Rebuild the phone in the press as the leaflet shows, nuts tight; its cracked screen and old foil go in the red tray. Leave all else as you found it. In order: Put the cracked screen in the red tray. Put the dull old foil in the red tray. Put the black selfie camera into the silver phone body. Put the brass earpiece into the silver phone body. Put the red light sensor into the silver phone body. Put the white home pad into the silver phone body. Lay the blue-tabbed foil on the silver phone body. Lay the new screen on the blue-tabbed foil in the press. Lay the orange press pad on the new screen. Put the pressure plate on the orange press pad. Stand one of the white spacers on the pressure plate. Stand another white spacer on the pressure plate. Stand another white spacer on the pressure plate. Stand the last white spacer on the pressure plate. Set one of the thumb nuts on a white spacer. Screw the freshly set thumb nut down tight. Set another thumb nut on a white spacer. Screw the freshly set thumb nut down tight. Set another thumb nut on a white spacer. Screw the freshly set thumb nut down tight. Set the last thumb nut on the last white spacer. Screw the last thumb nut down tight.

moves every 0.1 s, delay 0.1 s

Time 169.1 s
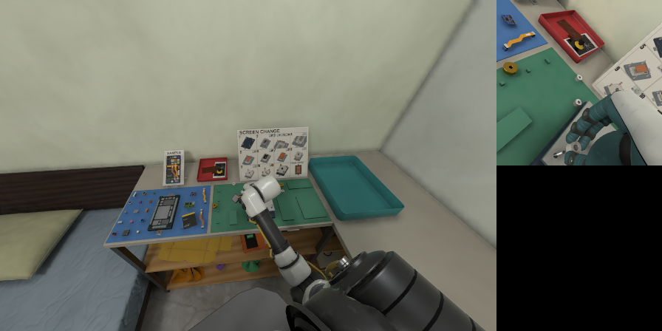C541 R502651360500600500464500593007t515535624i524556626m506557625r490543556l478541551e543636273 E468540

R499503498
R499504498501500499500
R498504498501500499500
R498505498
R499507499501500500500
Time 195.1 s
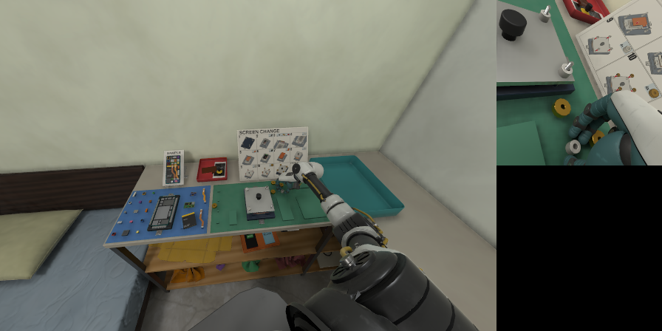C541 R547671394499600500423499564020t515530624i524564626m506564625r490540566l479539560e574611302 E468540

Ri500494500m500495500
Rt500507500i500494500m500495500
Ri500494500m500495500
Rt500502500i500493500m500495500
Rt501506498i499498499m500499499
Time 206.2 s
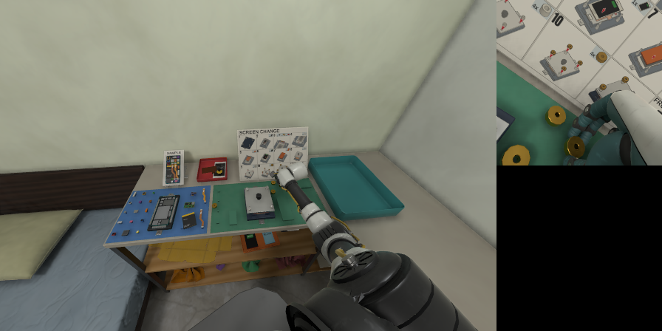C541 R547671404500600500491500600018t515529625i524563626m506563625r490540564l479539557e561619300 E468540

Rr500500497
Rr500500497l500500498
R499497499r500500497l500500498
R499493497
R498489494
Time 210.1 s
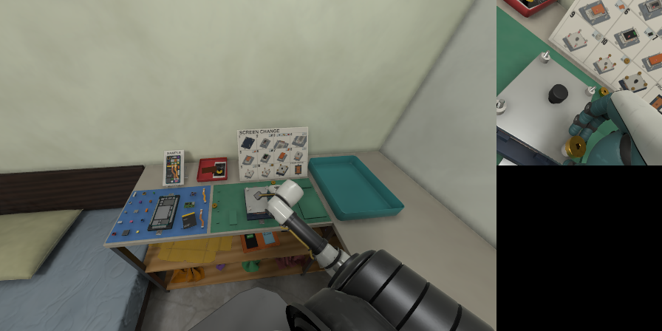C541 R528657362499600498491502600029t514525625i524568626m506569626r490543556l478542551e574626273 E468540

R499499502m500499500r500498506l501498506
R500499505502500499500r500499504l500500504
R496499508l500499503
R488499509r500500502l500500502
R486499513
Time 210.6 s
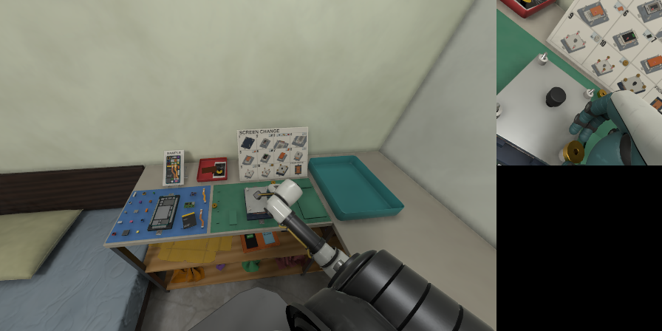C541 R527657365499600500491500600032t514521625i524569626m506568626r490541562l478540557e572627274 E468540

R489498518t502506499r500500502l501500502
R498499521t501510499r500500502
R508499519t498512498r500500502
R516499511t496510498
R519499499t494505499
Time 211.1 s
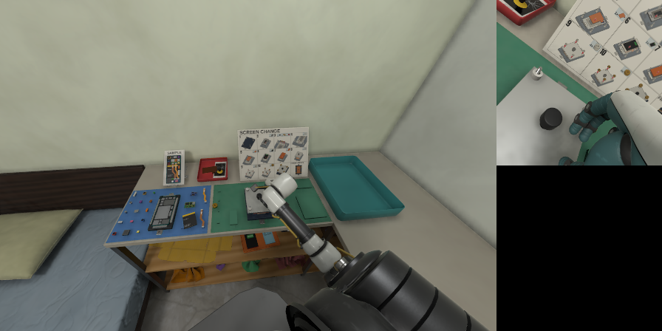C541 R526657373499600500491500600026t518527624i524569626m506568626r490540565l479539559e566629279 E468540

R515499488t497500500
R507498480t499496501
R499498479t501495501
R490499482t502493502
R483499490t504493501
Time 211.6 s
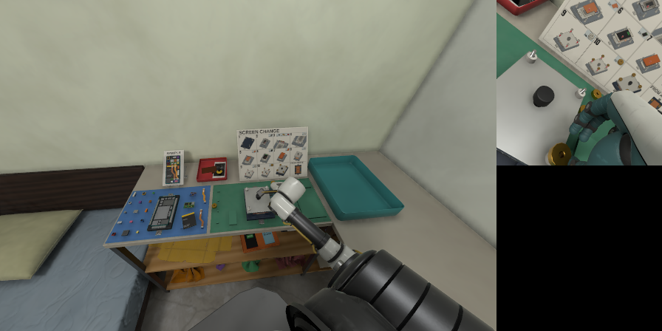C541 R531658366500600500491500600025t511529624i524569626m506568626r490540565l479539559e576624276 E468540

R479499500t506495501
R482500510t507499500
R489500519t506503500
R499499521t504506500
R508499519t500509499
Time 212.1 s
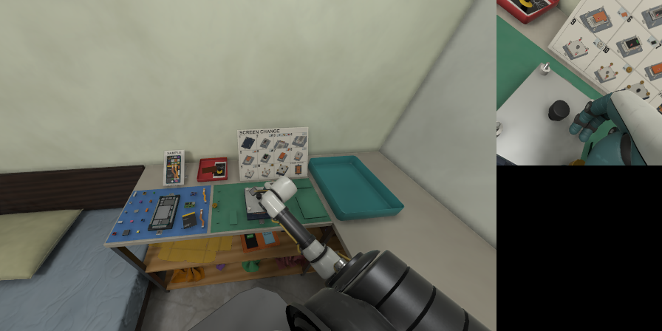C541 R524658369499600500491500600036t520517625i524569626m506568626r490540565l479539559e566630276 E468540

R515499511t497509499
R518499500t494506499
R516499489t493502499
R509499481t493498500
R500500478t495494501
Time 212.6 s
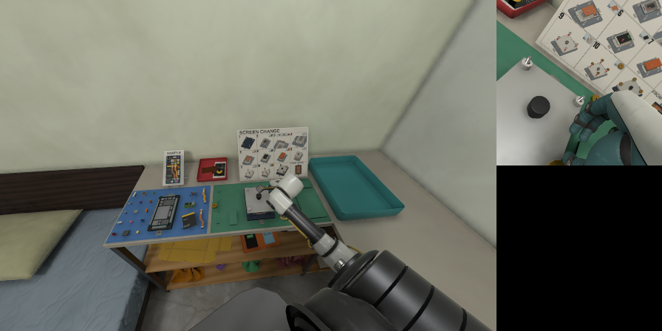C541 R531658370499600500491500600021t516533623i524569626m506568626r490540565l479539559e573625278 E468540

R490500481t498491502
R483499489t500491502
R479499499t505492502
R482499510t507497501
R489500519t508501500
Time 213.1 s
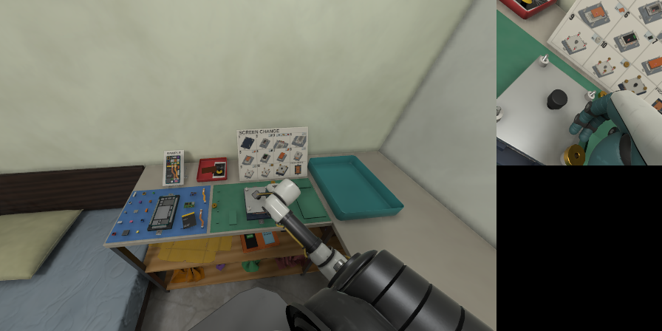C541 R525658365499600500491500600035t509519625i524569626m506568626r490540565l479539559e570628274 E468540

R498500522t506506499
R508500520t502512499
R515500512t498512499
R519499501t494510499
R516499489t492504499
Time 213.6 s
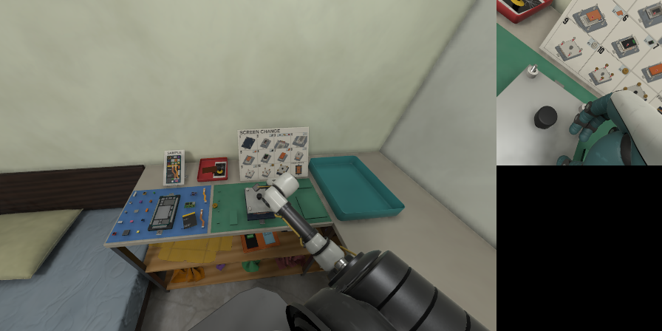C541 R528658373499600500491500600026t521528624i524569626m506568626r490540565l479539559e568627279 E468540

R509499480t493500500
R500499478t495496500
R490499481t498493501
R483499489t500492502
R479499500t504492502
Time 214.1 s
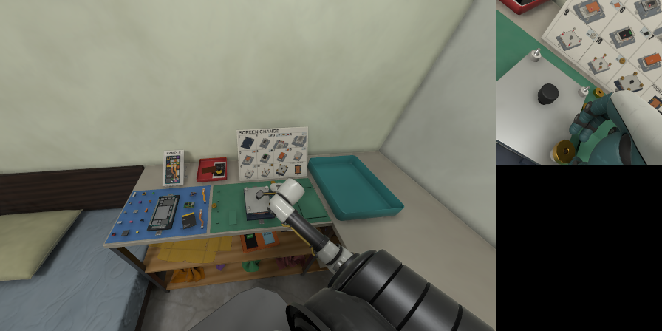C541 R529658365500600500491500600025t508529623i524569626m506568626r490540565l479539559e575625274 E468540

R481499510t508496501
R488500519t509501500
R498500522t508507500
R508500521t503511499
R515500512t498512499
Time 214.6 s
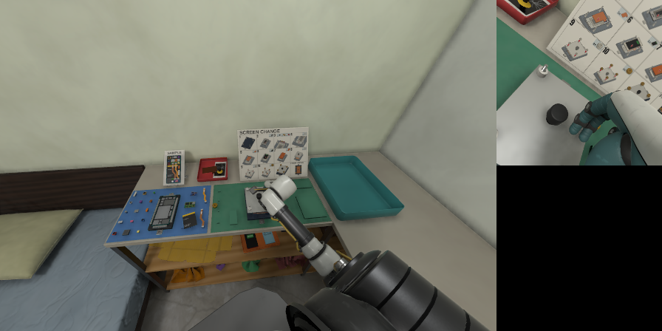C541 R525658371499600500491500600036t521518625i524569626m506568626r490540565l479539559e565630278 E468540

R519499501t494509499
R516499489t493504500
R509499480t494500500
R499499478t495496501
R490499481t498492501
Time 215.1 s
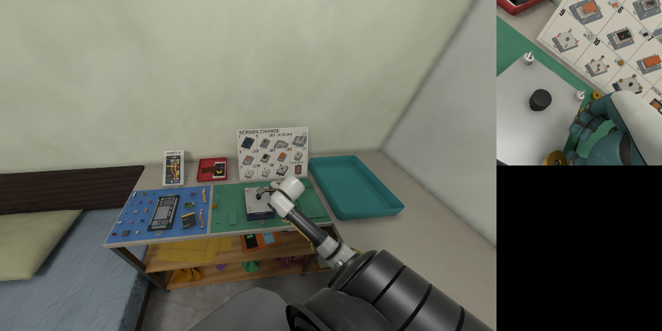C541 R531658368499600500491500600019t514535623i524569626m506568626r490540565l479539559e575624277 E468540

R483499490t501490502
R479499500t506491502
R481499510t508495501
R487499519t511500501
R496499522t514507500
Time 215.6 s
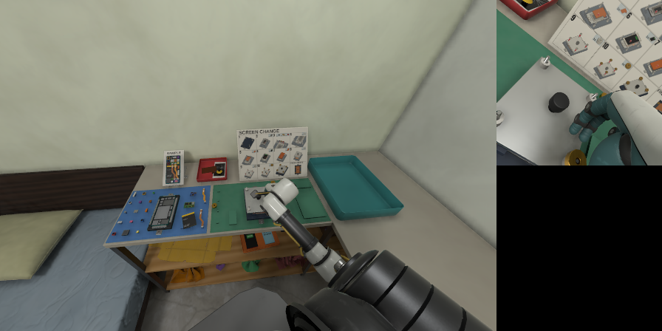C541 R525658367500600500491500600040t505514624i524569626m506568626r490540565l479539559e567629275 E468540

R504499521t517516500
R510499515t517526499
R512499506t514534498
R511499497t509541497
R507499489t504544495
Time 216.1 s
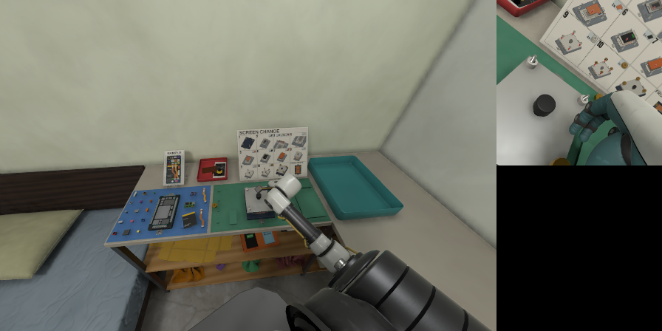C541 R530658371500600499490501600052t521502625i524569626m506568626r490540565l479539559e571626280 E468540

R500500487t502543493
R491500488t500539491
R488499492t499533490
R491498494t499528491
R495497497501491500500t501523492
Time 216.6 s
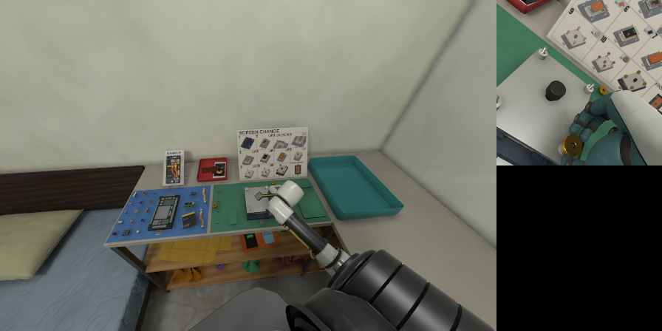C541 R529659363500600499491501600023t517531623i524569626m506568626r490540565l479539559e574626274 E468540

R496496500501476500500t502519493
R497496503501464500500t503514494i500499499
R497496503501459501500t502512495i500498499
R497496503501458501500t501510496i500497499
R496496503501459501500t499507497
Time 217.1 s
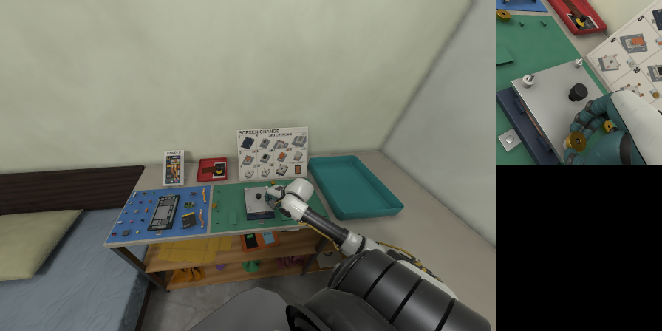C541 R529659362501600500443501582018t519537622i524571625m506568626r490540565l479539559e589613278 E468540

R495496502501466501500t498505498i499496499m501501499
R495495502500481501500t498504499i499496500
Rt498502500
Rt498502500
R498497501501500501500t499501499i501500500
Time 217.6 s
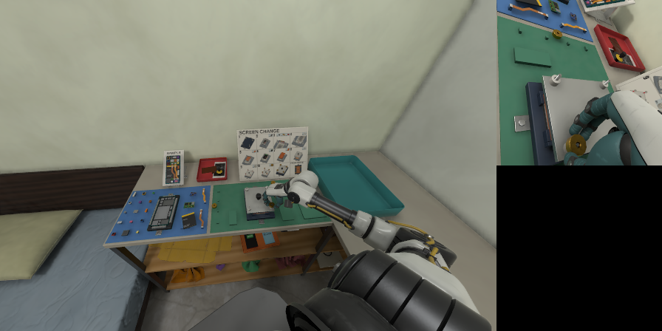C541 R528658362500600500417500555021t516532623i523567625m507569625r490540565l479539559e596602285 E468540

Rt499501500i500501500
Rt499500500i500502500m500499501
Rt499499500
R498498500500493500500t500499500
R499499500500478499500t500498500
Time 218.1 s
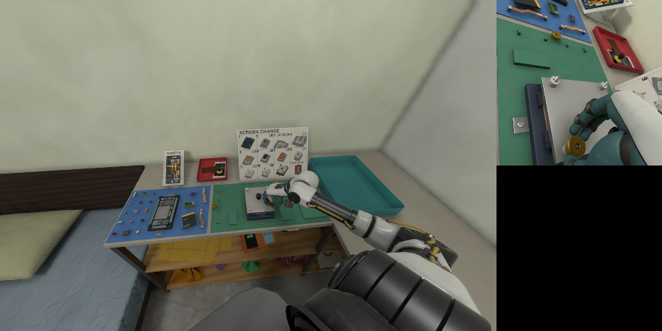C541 R528658362499600500416499555024t515530624i523568625m507568626r490540565l479539559e596601286 E468540

R500499500500466499500t500498500
R499499500500460500500t500497501
R498498500500464501500t500497501
R498498499500478501500
R499498499r500500501
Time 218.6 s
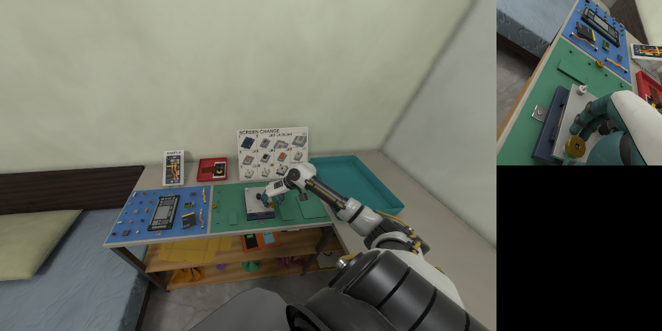C541 R528658362499600500400499502027t515526624i523568625m507568626r490540565l479539559e589604293 E468540

hold
hold
hold
hold
R499499500
R499500500500500499500
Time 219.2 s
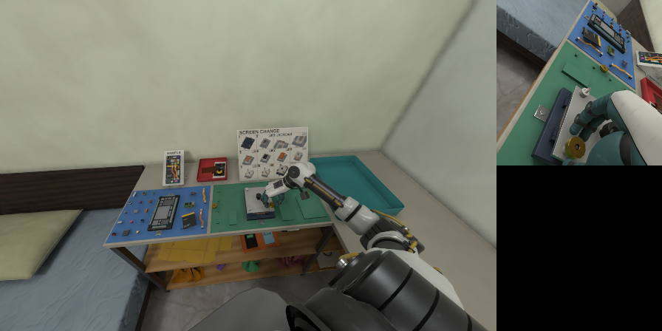C541 R528658362499600500400499499028t515526625i523568625m507568626r490540566l479539559e588605294 E468540

hold
hold
hold
Rt500506500i500495500m500494500
hold
Rt500506500i500495500m500494500
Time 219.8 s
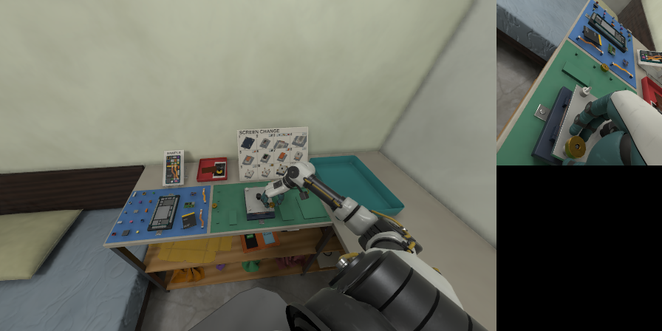C541 R528659362500600500400500499023t515528625i523566625m507566626r490540566l479539559e587606294 E468540

Rt500501500m500499499
Rt501512496i499495498m499493497r500500499
Rt503525491i498489496m499488494r500500497l500500498
R500498499500504500500t504531487i498486495m499484493
R499498499500513500500t503524491i499489497m499488495r500500497l501500497
R499498499500521500500t503524491i499488496m499488495r500500497
R499498499500524500500i498488496r500500497l501501498
